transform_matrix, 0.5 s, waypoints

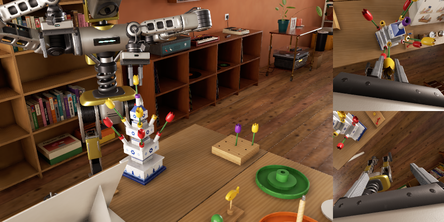R 240 -200 1237, 0 0 -100, 0 -100 0, 110. L 349 63 1108, 33 -11 -94, 3 -99 12, 26. Base. Camera 1525 -210 1505, -87 29 -40, 33 94 -3
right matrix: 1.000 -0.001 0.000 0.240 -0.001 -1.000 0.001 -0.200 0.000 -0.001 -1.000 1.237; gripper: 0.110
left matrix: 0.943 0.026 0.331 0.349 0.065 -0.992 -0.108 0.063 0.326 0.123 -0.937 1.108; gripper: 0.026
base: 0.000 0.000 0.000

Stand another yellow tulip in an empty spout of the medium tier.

left matrix: 0.940 0.024 0.341 0.357 0.067 -0.991 -0.114 0.062 0.336 0.130 -0.933 1.093; gripper: 0.000
